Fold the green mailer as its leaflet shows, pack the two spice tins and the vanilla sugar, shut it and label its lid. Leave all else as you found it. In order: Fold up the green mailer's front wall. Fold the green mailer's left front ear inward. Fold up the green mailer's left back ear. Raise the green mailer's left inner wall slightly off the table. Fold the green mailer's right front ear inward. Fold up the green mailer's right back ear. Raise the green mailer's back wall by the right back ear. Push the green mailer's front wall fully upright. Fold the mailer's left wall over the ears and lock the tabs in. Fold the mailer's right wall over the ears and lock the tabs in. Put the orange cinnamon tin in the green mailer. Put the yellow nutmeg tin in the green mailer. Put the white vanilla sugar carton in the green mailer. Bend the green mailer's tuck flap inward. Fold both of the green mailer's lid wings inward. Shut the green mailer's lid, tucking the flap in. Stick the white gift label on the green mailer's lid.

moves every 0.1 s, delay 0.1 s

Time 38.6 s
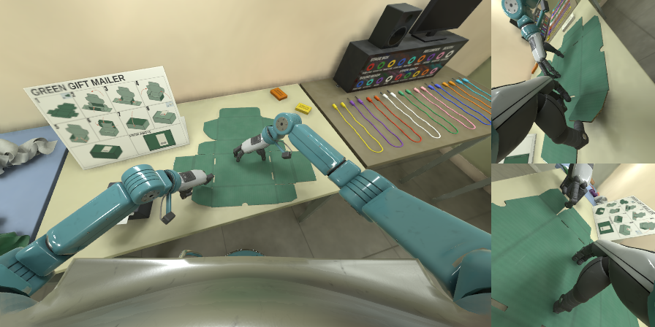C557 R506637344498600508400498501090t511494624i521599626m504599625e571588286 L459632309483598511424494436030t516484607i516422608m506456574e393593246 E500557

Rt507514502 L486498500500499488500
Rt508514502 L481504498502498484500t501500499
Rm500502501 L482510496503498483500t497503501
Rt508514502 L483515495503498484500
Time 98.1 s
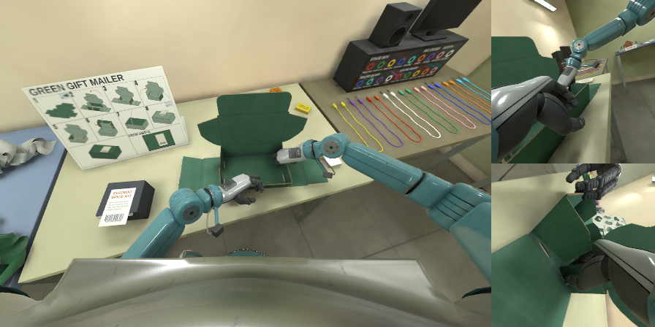C557 R535636341490590543401493492000t513540624i521552626m505551624e609578272 L509625301558582504446541427025t515474624i521431625m504437623e422609229 E500557

Lm500487504
Lm500487504
Lm500489503
hold
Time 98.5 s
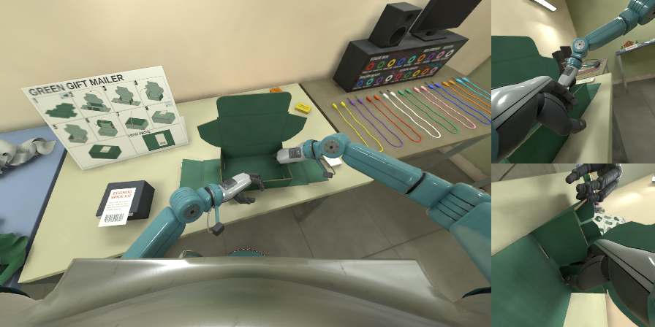C557 R535636341490590543401493492000t513540624i521551626m505552624e609578272 L509625301557582504446541427032t515476624i521430625m504429626e422609229 E500557

hold
hold
R499511497504499498500 Lm500495501
R499512496511498497500 Lm500496501
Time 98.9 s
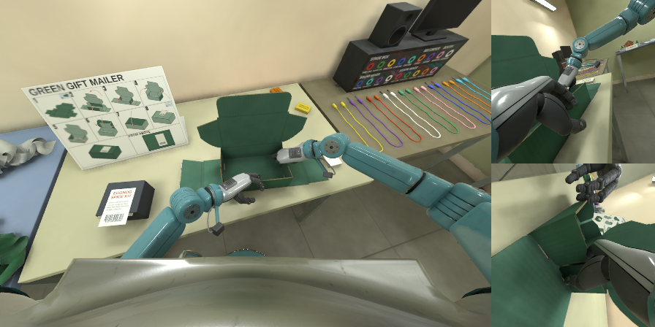C557 R535636341491589544401493492000t513540624i521551626m505551624e609578272 L509625301557582504446541427033t515476624i521430625m504427626e422609229 E500557

R500512496515498496500
R500513496515498495500 Lm500497501
R500513496515500495500 Lm500498501
R500513497515503496500
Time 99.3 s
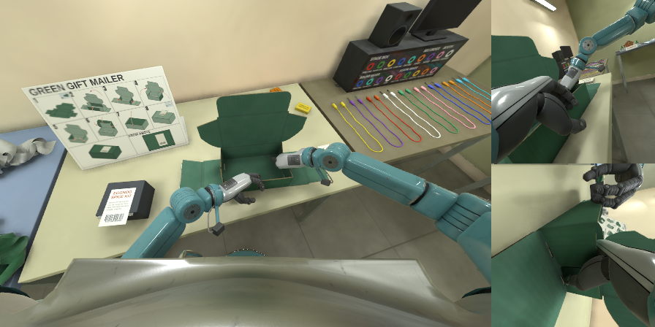C557 R535636341493578563401500490000t514539624i521551626m505551624e611580268 L509625301558582504446541427033t515476624i521430625m504427626e422609229 E500557

R500513497515504497500 Lm501499501
R501513497514504497500 L501500500499500501500m501500500
R502513497510502497500 L492488496498496502500t500499500m500502499
L481475492498493503500t500497500i500503500m500505499
